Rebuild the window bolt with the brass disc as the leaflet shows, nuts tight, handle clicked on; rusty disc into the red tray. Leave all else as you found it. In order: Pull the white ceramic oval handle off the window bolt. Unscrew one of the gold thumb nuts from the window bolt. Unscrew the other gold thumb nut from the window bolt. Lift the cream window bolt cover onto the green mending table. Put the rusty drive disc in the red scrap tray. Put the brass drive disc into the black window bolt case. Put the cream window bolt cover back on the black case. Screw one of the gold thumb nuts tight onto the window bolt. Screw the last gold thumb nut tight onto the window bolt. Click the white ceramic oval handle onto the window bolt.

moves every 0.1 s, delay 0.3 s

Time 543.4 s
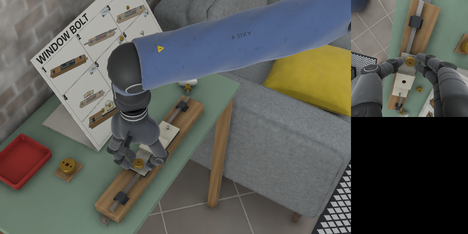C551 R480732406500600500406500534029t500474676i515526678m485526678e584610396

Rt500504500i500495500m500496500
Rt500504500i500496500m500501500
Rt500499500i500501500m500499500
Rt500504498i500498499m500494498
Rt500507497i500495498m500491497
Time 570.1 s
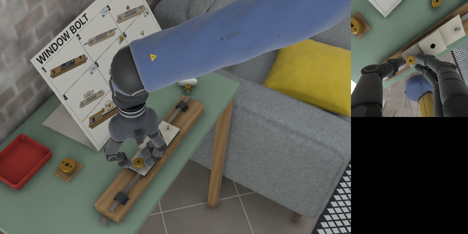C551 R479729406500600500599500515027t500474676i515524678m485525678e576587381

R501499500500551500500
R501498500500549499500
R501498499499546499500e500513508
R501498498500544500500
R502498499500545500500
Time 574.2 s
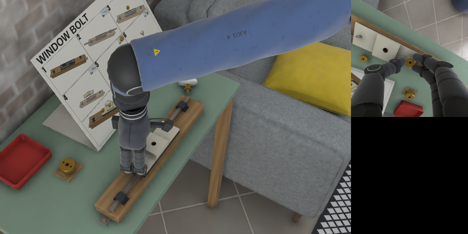C551 R480732406500600500504500400014t500480676i515516677m485517677e580599390

R499498497500447501500
R500498497500446501500
R500498497500445501500
R500498497501445500500
R501498497501446501500
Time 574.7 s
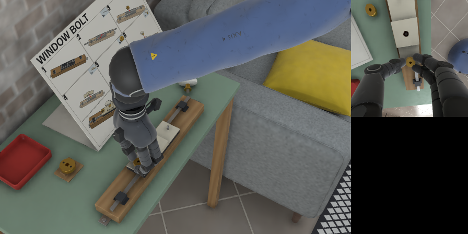C551 R479731406500600500584500445014t500480676i515517677m485517677e575590382

R501499497500448501500
R502498497500454500500e496501500
R501498498500461500500e506514514
R502499498500464500500e509517517
R502497498500468500500e507515514
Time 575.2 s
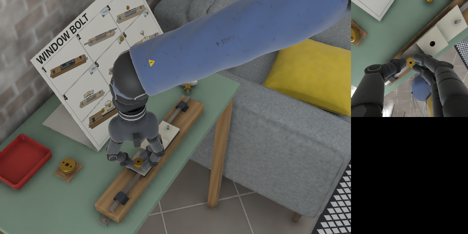C551 R479731406500600500593500536014t500481676i515517677m485518678e570583375

R501493498500480500500
R500488499500493500500
R498481500500498500500
R493479504500497500500
R480486515500493500500e483510502
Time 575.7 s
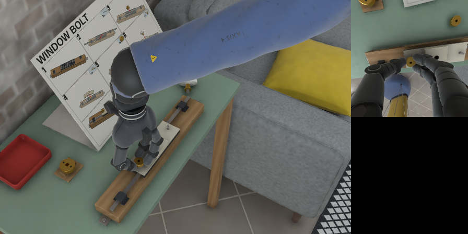C551 R479729405500600500569500573014t500481676i515517677m485518678e575586379

R469497523500489500500m500491496e470521506
R466515525500488500500e460525504
R471526521500489500500e459524502
R484533511e471525506
R496534503501498501500e485524510
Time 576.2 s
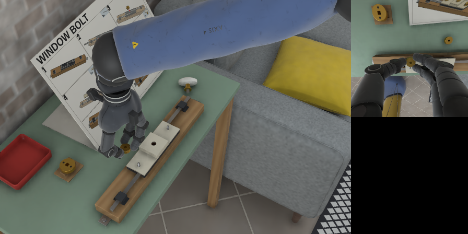C551 R468727414500600499557501582014t500481676i515517677m485518677e564590379

R501528500
R501518499t500507497i500496499m500494498
R500507498t500502500i500499500m500498500
Rt500499500i500501500m500501500
R501498499t500498500i500502500m500502500
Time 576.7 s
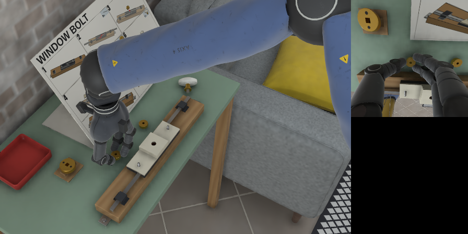C551 R463742417501600499552500585014t500481676i515517677m485518677e556599381

Rt500497500i500503500m500503500
Rt500495500i500505500m500504500
Rt500495500i500505500m500505500
Rt500496500i500504500
Ri500503501
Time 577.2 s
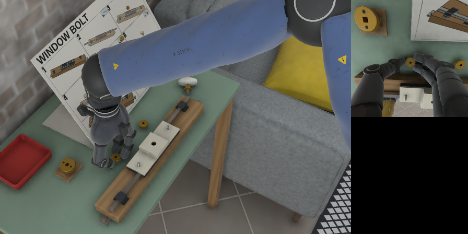C551 R463743417500600500552500585022t500477676i515521677m485522678e556599382

hold
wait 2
R501482499i500501500
R502465499500502500500t500495500i500505500m500505500
R507456499501512500500t500487500i500513500m500513500
R514460500500524500500t500484500i500516500m500516500
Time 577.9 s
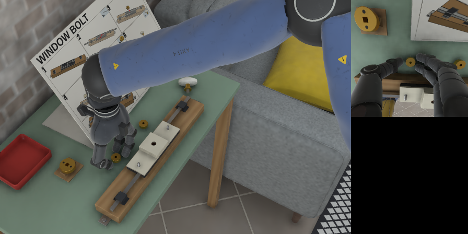C551 R463741417500600500553500585030t500473676i515526678m485526678e556598381

R519472502500533500500
R522486503500539499500e523510515
R524495502500541498500
R524498501500541498500
R523498501500541499500m500501500
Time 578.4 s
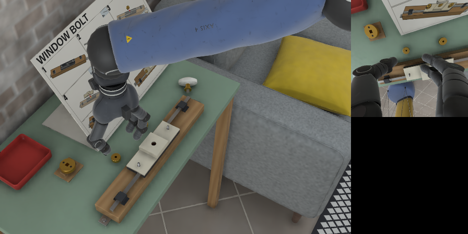C551 R471725418499600500585500553063t500457676i515542678m485542678e570593383

R523498501500541499500
R523498501499540499500
R521498502499537499500
R518498502500531499500
R513498500500523499500e510514509
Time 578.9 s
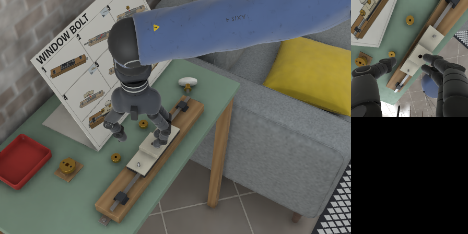C551 R483725419501600500598499480064t500456676i515543678m485543678e584600391

R508499499500513499500
hold
hold
hold
R501508499500500500500
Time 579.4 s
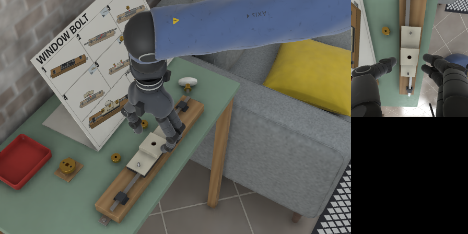C551 R489725420501600499585499447064t500456676i515543678m485543678e590605395

R502517500
R502519500
R501514499
R500506498
hold
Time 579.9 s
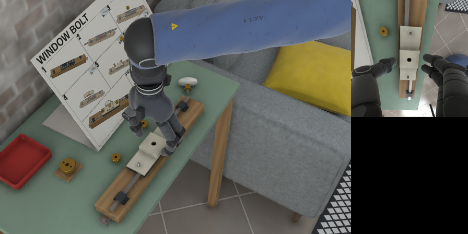C551 R489731420502600499585498447064t500456676i515543678m485543678e589608396

R501498499
Rt500504500i500496500m500496500
Rt500505500i500495500m500495500
Rt500505500i500495500
Rt500505500i500495500m500495500
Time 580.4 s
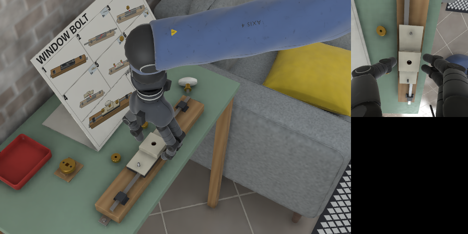C551 R489733420501600499585498447063t500457676i515542678m485542678e589609396

Rt500505500i500495500m500495500
Rt500499500i500495500m500495500
Rt500501500i500499500m500500501
Rt500508498i500495499m500496499
Rt500516497i500491498m500491498
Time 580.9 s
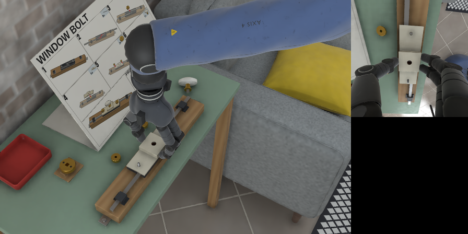C551 R489733420501600499585498447050t500463676i515535678m485535678e589609396

Rt500519495i500487497m500487497
Ri500486497m500487497
Rt500518495i500485497m500486497
Ri500485496
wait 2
R501495499
R501491499
R500486499
R499482498
R496477495500497500500
R490475490500492500500
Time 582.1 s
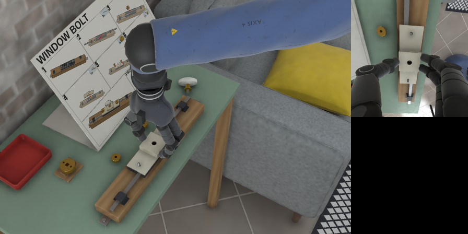C551 R489732420501600499585498447048t500464676i515535678m485535678e590607396

R475483479500483500500
R461493468500473500500
R452498461501467500500
R450498459500466500500
R449497459500465501500e448491476
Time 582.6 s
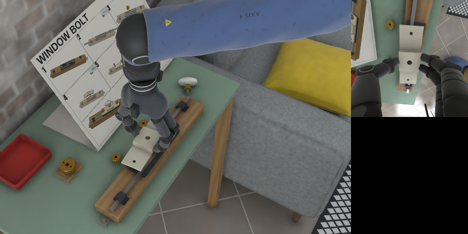C551 R481723414501600499593498463048t500464676i515535678m485535678e580599390

R449497459500465501500e450496477
R449497459500465501500e453506483
R450498459499465501500e456515489
R453506461499467501500e457520490
R457516465500470501500e458523490
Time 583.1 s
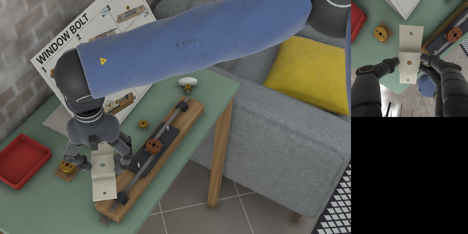C551 R454723394503600501597497525048t500464676i515535678m485535678e553594376

R472531477500481501500e468527497
R488541489500492501500
R499538498
R501526499500500502500t500514497i500489498m500489498
R502511499t500505499i500496499m500496499
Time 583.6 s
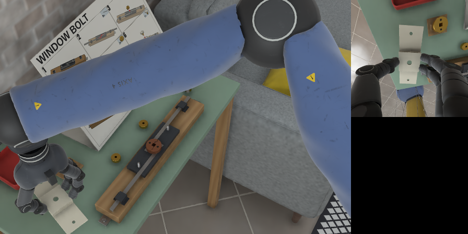C551 R433733378503600501573497568048t500464676i515535678m485535678e534604372

R502501499500500501500t500499500i500501500m500501500
Rt500498500i500502500m500502500
Rt500497500i500503500m500503500
Rt500496500i500504500m500504500
Rt500495500i500505500m500505500
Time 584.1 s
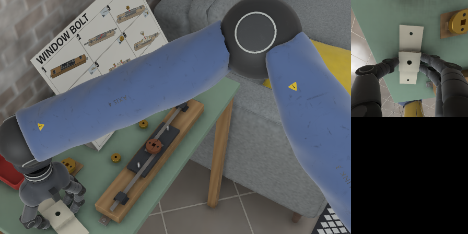C551 R433743377501600501572498569051t500462677i515536678m485536678e533608374

hold
Rt500498500
hold
hold
hold
